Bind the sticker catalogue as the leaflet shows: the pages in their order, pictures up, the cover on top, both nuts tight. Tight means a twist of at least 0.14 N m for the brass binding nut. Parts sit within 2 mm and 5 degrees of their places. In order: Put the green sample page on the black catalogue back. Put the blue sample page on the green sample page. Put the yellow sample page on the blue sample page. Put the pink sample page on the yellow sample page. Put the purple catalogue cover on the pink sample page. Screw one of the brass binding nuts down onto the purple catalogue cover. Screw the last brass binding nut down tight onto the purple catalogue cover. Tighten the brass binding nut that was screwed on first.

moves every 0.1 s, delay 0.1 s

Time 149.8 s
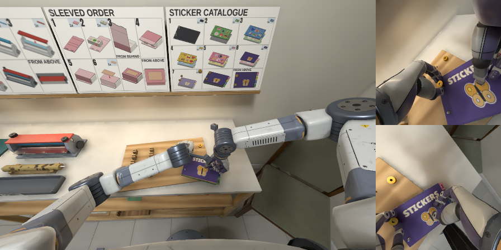C546 R526643319444582491581557514013t515533624i523561625m506560625r490540566l479539559e605555306 L502644334501600504480504402016t515468625i524438625m506437626r490459566l478461559e418615284 E497545

L500501501499504500500t502479492i498509497m500510496r500500497l501500497
L500500501500509500500t502478492i498510497m499511496
L500500501500517500500t501482493i499508497m499509496r500500497
L499501502500533500500t501483494r500500497l501499497e471479507
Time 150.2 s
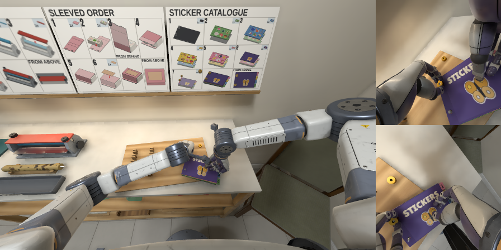C546 R526643319444582491581557514012t515533624i523560626m506560625r490540566l479539559e605555306 L502644334501600504470504405012t516466624i523439625m506438625r490460563l479461557e417614285 E497545

Rm500510503 L499501502499547500500m500509496
L498500502499552500500t500481493i498507498m500510496r500500497
Ri502506501 L499500502499550499500t500477490i498509497m500511495r500499497l500500498
L499500503499547499500m500512495l500500498
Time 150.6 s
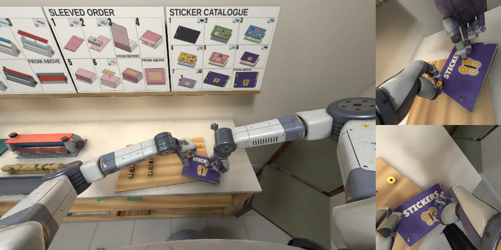C546 R526643319444582491581557514013t515533624i523560626m506561625r490540566l479539559e605554306 L502644334501600502418502442010t517465624i524440624m505438624r490460560l479460554e405603289 E497545

L500500503499546499500r500499497l500500498
Rm501509503 L500500503499545499500t499479492l500499498e511481519
L501500503499546499500
L501500503499549499500t498481492i498508497r499499499
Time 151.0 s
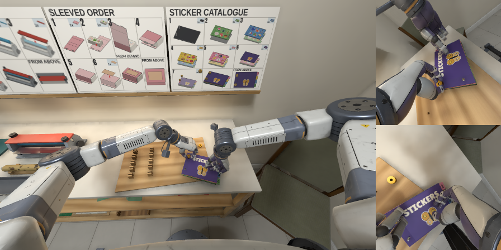C546 R526643319444583491581556514013t515533624i524561625m506561625r490540566l479539559e605554306 L501644334503600500400503504009t517464623i524441624m505438625r490459557l479460552e405593297 E497545

Rm500509503 L502500502499552499500t497482493i498507498m501511495l500499499
Ri500506501 L502500502499554499500t497483493r500498499
L503500501499556500500t497483494i499506498m500510496l500499500e555482525
L503500501500557500500t497484494
